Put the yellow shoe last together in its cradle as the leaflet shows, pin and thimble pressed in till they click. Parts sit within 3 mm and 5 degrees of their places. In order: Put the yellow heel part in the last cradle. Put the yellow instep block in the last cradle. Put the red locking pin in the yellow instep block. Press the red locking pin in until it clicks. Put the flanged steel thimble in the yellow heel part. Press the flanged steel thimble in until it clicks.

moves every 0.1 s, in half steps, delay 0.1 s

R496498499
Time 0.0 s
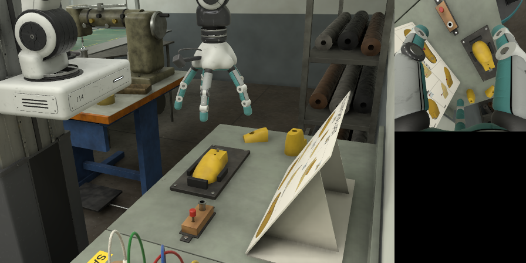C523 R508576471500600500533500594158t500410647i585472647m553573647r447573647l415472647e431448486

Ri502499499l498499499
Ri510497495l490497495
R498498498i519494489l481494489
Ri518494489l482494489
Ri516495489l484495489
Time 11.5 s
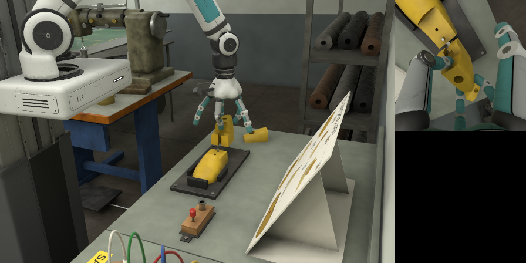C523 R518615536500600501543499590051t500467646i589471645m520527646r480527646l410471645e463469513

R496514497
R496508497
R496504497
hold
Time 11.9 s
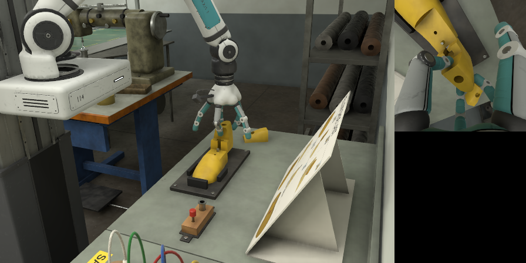C523 R518619536500600501543499590051t500467646i589471645m520527646r481527646l411471645e465471514

hold
R498496500
Rm484481488
hold
R498502500
R498508498
R498514498
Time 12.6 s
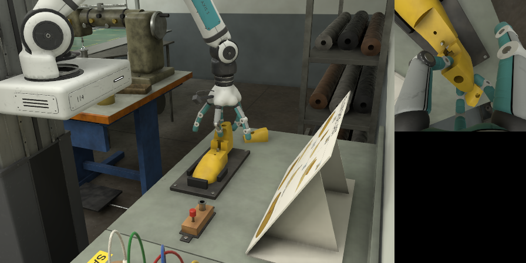C523 R518620536500600501543499590051t500467646i589471645m520527646r480527646l411471645e465472514

R496520499
R496520499
R498516500
R498510498
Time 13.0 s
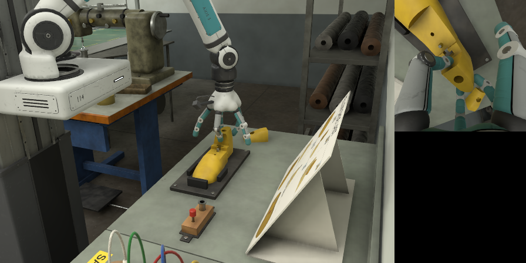C523 R518624536500600501543499590051t500467646i589471645m520527646r480527646l411471645e468475515

R498504498
hold
hold
R496498499t500519492m488485492r512485492
Rt500507498m496495498r504495498
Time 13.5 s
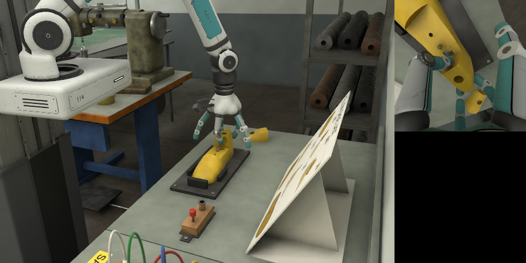C523 R518626535500600501543499590051t500467646i589471645m520527646r480527646l411471645e469476515

R498498500t500499500m500501500r500501500
hold
Rm500501500r500501500
Rt500500499r500501500
Rt500498500i502500499m502503500r498503500l498500499
Rt500493500i509497495m504506500r496506500l491497495
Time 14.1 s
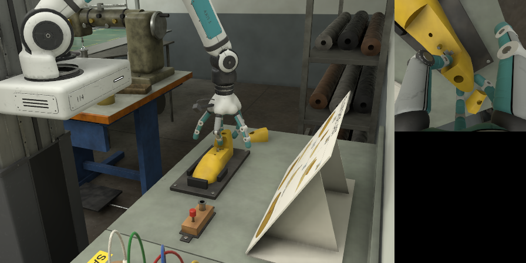C523 R518626536500600501543499590056t500464646i589471645m521529647r479529647l411471645e469476515

Rt500492500i513496492r496505500l487496493
Rt500495500i513496492l483494490
Rt500499500i512496492m501501500r499501500l488496492
Ri509497494l490497492
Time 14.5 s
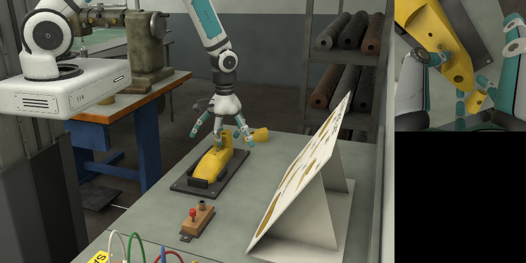C523 R518626536500600501543499590069t500457646i602467638m525534647r475534647l396466637e469476515

R496496497i508497494
R496484497i506498495l494498495
R498468500
R502446502502506498500
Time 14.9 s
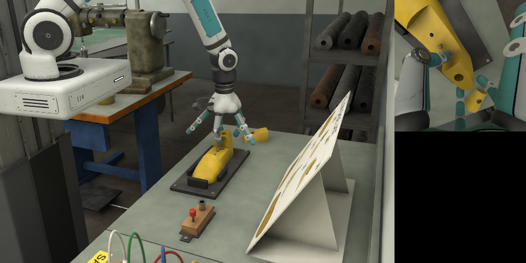C523 R518624535500600501543499590069t500458646i611464631m525534647r475534647l392465634e468475515

R505432507502518498500
R517442518500540498500l497499497
R527464530500560498500
R530484532500568498500
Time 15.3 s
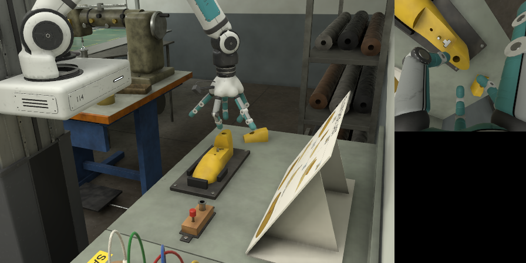C523 R521612539502600502562497578069t500458646i612464630m525534647r475534647l389464631e462469513

R531494530500570498500
R529496530501568496500
R527498530501568496500
R527498530501568496500
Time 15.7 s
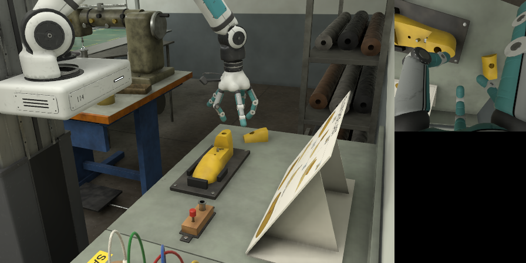C523 R528611546504600500593496536068t500458646i612464630m525534647r475534647l389464631e464471517

R527498530499568496500
R527498530499568496500
R529498530499568496500
R529498528498568498500
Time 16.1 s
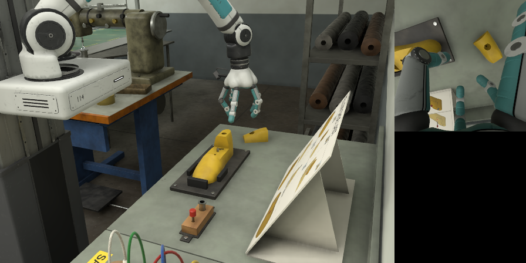C523 R535611553506600496599493485068t500458646i612464630m525534647r475534647l389464631e466475521

R527498530498568498500
R527498530498568498500
R529498530498568498500
R529498528496566497500
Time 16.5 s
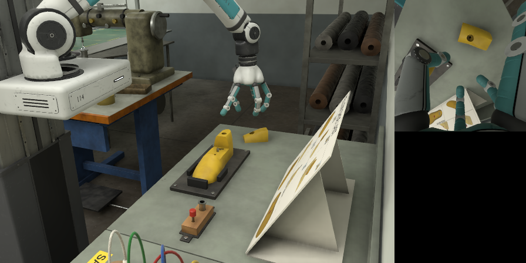C523 R541611559504600492578492437068t500458646i612464630m525534647r475534647l389464631e469482525

R527502530496566499500
R527508530498568500500
R527516528498570500500
R524530523498566500500
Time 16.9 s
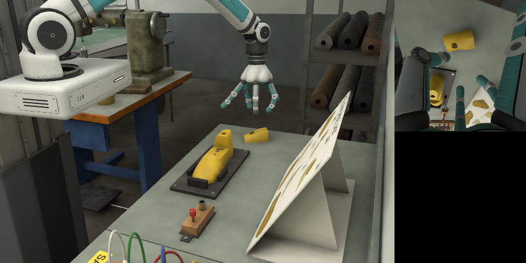C523 R548613566499599488536489407068t500458646i612464630m525534647r475534647l389464631e474492530

R521544520498558500500
R512546512498538500500
R503538505500516498500
R498518500500504498500
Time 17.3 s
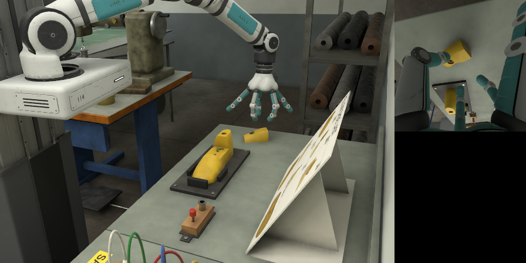C523 R552622570494599487501487401068t500458646i612464630m525534647r475534647l389464631e479507533

hold
hold
R498510498
R498526498500500498500
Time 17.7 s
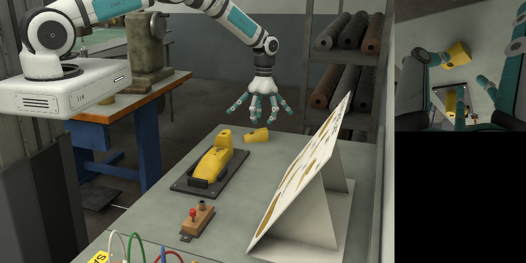C523 R552624570494599488500488401068t500458646i612464630m525534647r475534647l389464631e480509533

R496540497
R496548497500498498500
R496550497
R496542499
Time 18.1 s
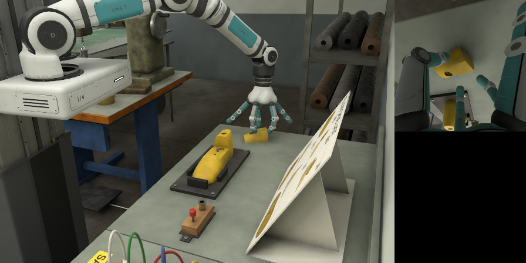C523 R552634570495599488500488401068t500458646i612464630m525534647r475534647l389464631e481514534

R498528500
R498516500
R498506498
hold
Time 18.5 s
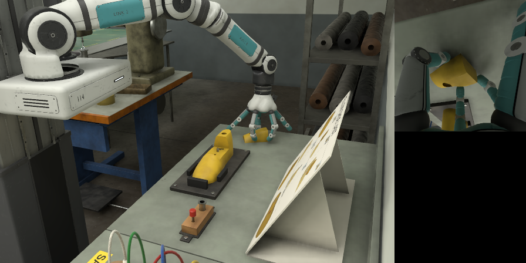C523 R552640570496599488501488401068t500458646i612464630m525534647r475534647l389464631e482520535

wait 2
Rt500502501m498497500r502497500
Rt500504501m497496500r503496500
Rt500504500m497496500r503496500
Rt500506500m497496500r503496500
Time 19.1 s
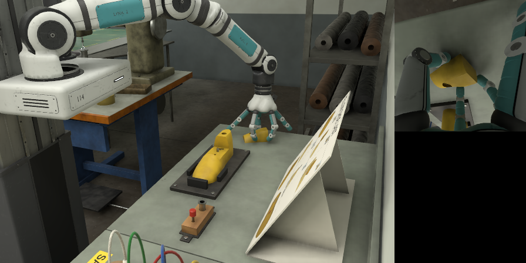C523 R552640570496599488501488401064t500459647i612464630m524532647r477532647l389464631e482520534

Rt500506500m497496500r503496500
Rm497496500r503496500
Rt500505500m497496500r503496500
Rt500500499m500499500r503496500
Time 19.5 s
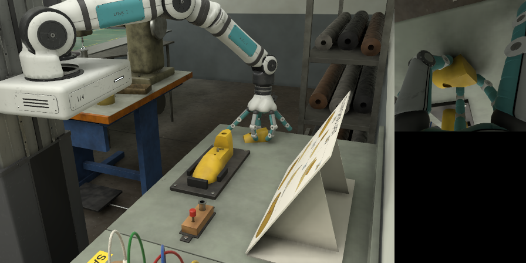C523 R552640570496599488500488401053t500465647i612464630m520528647r480528647l389464631e482520534

Rr503495500
Rt500505498m497496498r502497498l499500499
Rt500511497i498501502m494492497r503495497l501500501
Rt500516494i494502505m492490495r505492495l504501504
R496492499m494490496r506490496l507502506
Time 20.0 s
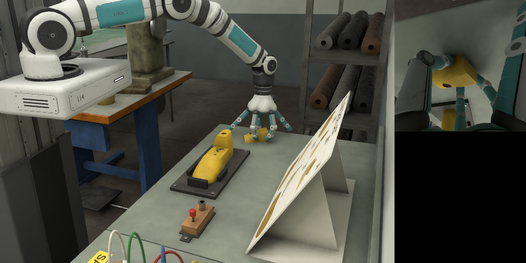C523 R552640570496599488500488401049t500466646i612464630m519527647r482526647l389464631e482520534

R496484499t500514495i494502505m495489496l507503506
R498458500i494502505r505490496l507502505
R498426500500498500500i494502505l505502504
R493398493500484500500i494502504
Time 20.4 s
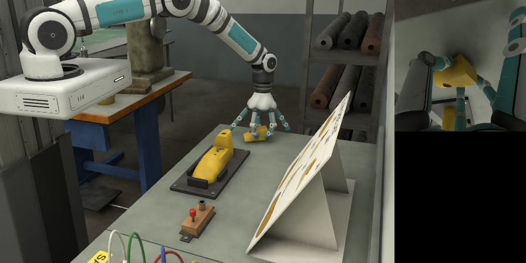C523 R552636570496599488501488401048t500467646i605466636m518526646r483525646l397466638e481517534

R482386478500466500500i494502504r504490496l504501502
R463404458500454500500i495501503m496489496l502500501
R445440437500448500500i494502503
R431470422500446500500l503501502
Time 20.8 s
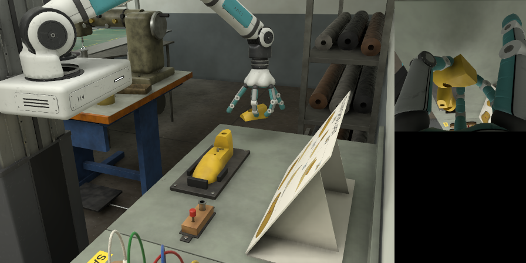C523 R548615565499599487523488403048t500467647i599468640m518526646r483525646l402468641e475495530

R423486412500444502500i495501502
R418494407498442502500i495502502m496489496r503490496
R417498403498440500500
R416498405500442500500
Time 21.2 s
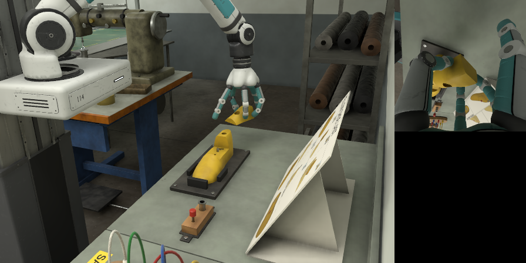C523 R530611544506599488566488426048t500467647i591470644m518526646r483525646l404469643e463472518

R418498405500448502500
R425502414498460502500
R447510439498478500500
R468514465
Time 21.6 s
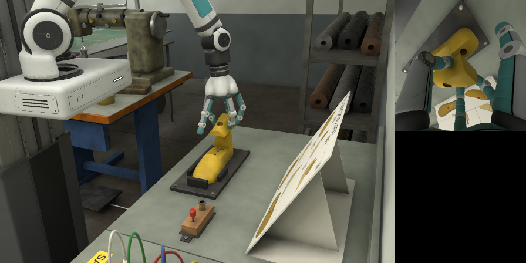C523 R516611526509599491587487452048t500467647i590471644m518526646r483525646l405469643e457464511

R487508485i499500501m497488496r503490496
R495502495500500502500
R498498500
hold
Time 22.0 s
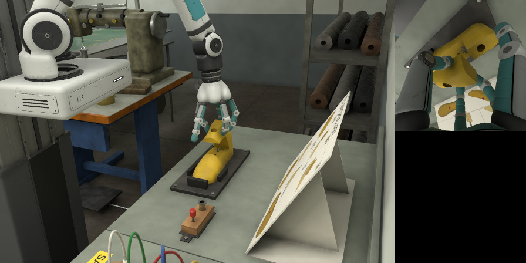C523 R512613521509599491588487455047t500467647i590471645m519526646r483525646l405469643e457463509

hold
R500506502498502502500t500515494r502489496
R501518504497504504500
R501528506499504504500
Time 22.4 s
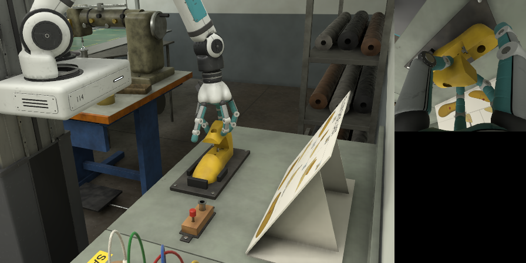C523 R512615522508599490588488454047t500467647i589471645m519525646r483524646l405469643e458464510

R501532504500504502500
R499528504
R497524504500500500500
R500520502
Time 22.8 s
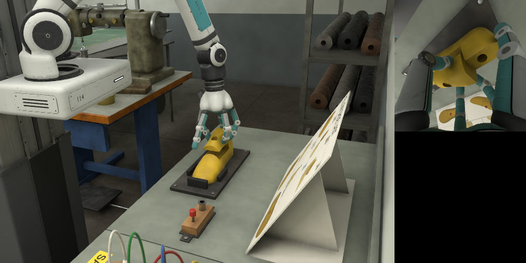C523 R512622523506599489587489452047t500467647i589471645m519525646r482524646l405469643e463469512

R500518500
R498514500m498488496r501489496
R498508500
hold
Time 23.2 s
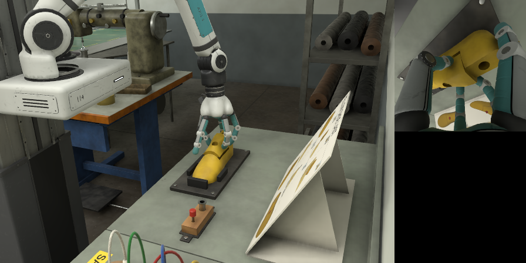C523 R513626524506599489587489452047t500467647i589471645m519525646r482524646l405469643e466472514

hold
hold
R496502497
R496506497
R498508500
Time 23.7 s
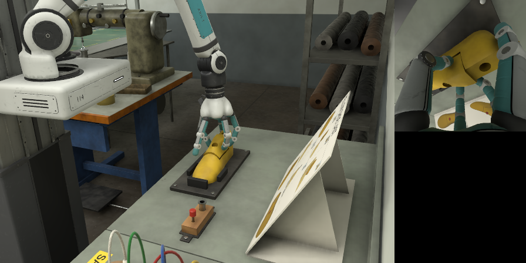C523 R512627523506599489587489452047t500467647i589471645m519525646r482524646l405469643e467473514

R498504500
R498500500
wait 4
R498500498
hold
hold
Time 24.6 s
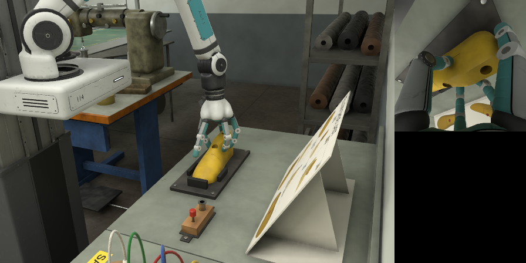C523 R513628524506599489587489452048t500466647i589471645m519526646r482524646l405469643e467474514

R498500500t500511495m498492497r501493497
Rt500504499m500497499r500497499
Rt500499500m501500500r500501500
Rm501500500
Rt500499500m501501500r499501500
hold
Rt500497500m502502500r497502500
Rt500494499i508497496m505506500r494506500l494498496
Rt500492499i515495491m505507500r494508500l490497493
Rt500495499i518494488m504505500r496506500l490497493
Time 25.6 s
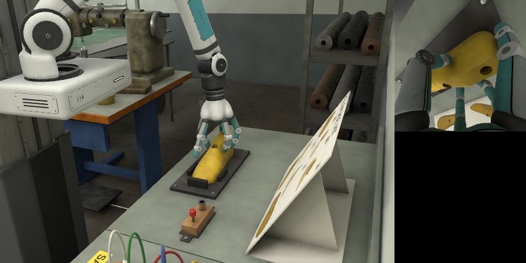C523 R513628524506599489587489452056t500462647i590471645m521529646r479528646l404469642e468474514

Rt500499500i513496491l491497493
Ri510497492l491497493
R498496500i507498494l493498494
R498484500l495499495
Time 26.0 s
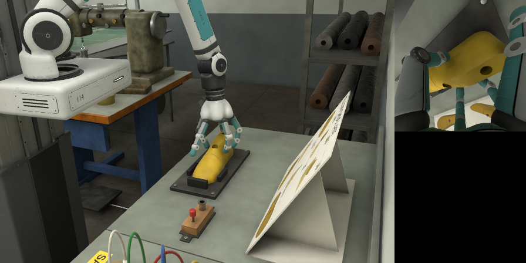C523 R513628524506599489587489452068t500458646i608465634m525534647r475533646l392465634e468474514

R496468497
R497446495l497499497
R494430487500496500500
R487434453502478502500
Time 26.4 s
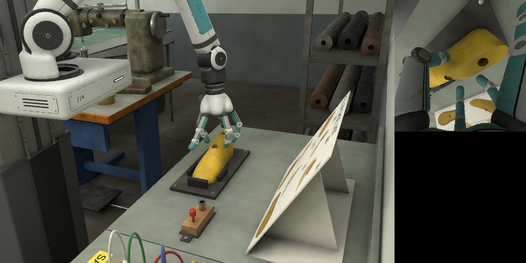C523 R513620523506599489588489453068t500458646i612464630m525534647r475534646l390465632e461467511

R477452416502462502500
R476476404504452503500
R475492406504446503500
R478498412502446502500
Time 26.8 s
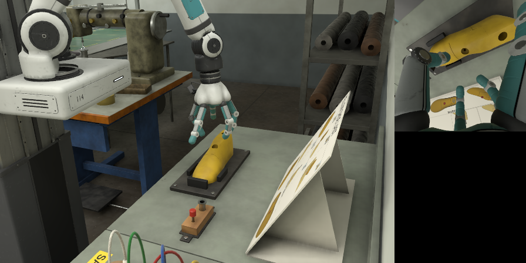C523 R509611508507599493597491476068t500458646i612464629m525534647r475534646l389464631e455460501

R479498417500448502500
R479498417499448504500
R477498416499448504500
R477498416499448504500
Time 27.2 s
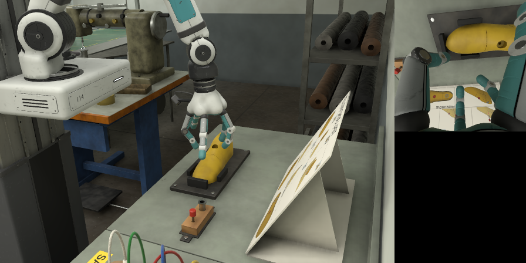C523 R505611490507600497599493516068t500458646i612464629m525534647r475534646l389464631e453458491

R478498414499446504500
R477498408499444504500
R476498404499442504500
R473500397499436504500
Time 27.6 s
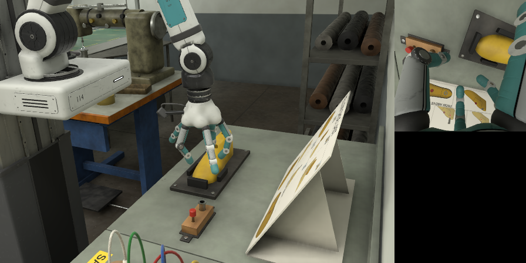C523 R500611470505600501584496554068t500458646i612464629m525534647r475534646l389464631e451458480

R472502393497434504500
R473514397497444504500
R476530410497460504500
R485538442498476502500
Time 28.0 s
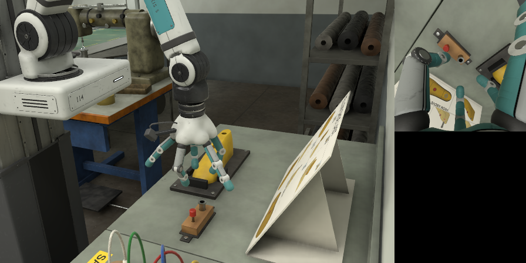C523 R494612448502600502552498585068t500458646i612464629m525534647r475534646l389464631e450460468

R492536476
R497522495
hold
R498500502
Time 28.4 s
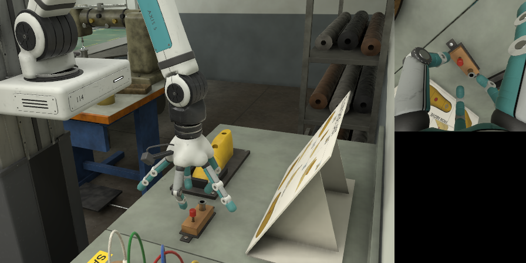C523 R492620440501600501543499590068t500458646i612464629m525534647r475534646l389464631e455465461

hold
hold
hold
R498502500t500503500m498498500r501498500l499499498
R498506500t500506500m496495500r503496500
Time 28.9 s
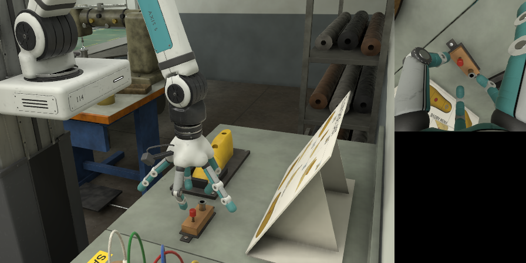C523 R492620440501600501543499590068t500458646i612464629m525534647r475534646l389464631e455465461

R498510500498500502500t500509500m494492500r505493500
R498514500t500511500m493491500r507491500
R500522502t500511500m493490500r507491500
R498528502500498500500t500510500m494491500r507491500l496499496
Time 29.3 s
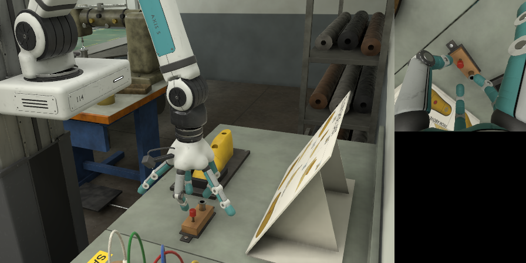C523 R492622440500600500543500590052t500467646i612464629m520527647r480528646l391464633e457467461

R498530500t500502499m498498499r501499499
R498530500t500507497i498501502m496495497r503495498l498500498
R498522500t500502500i501500500m498498500r501499500l496499496
R498514500t500499500m500500501r500500501
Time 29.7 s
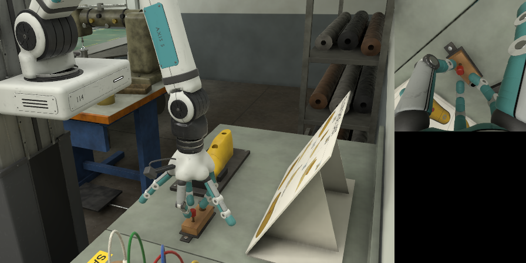C523 R492629440499600500542500591035t500475645i612464630m515520646r484521645l392464633e461472458

Rt500502499i498500502m498497499r502498499l497499497
Rt500499501i500499500m500500501r500500501l495499495
R498498500t500498501m500500501
Rt500502499i499500500m498497499r502498499l496499496
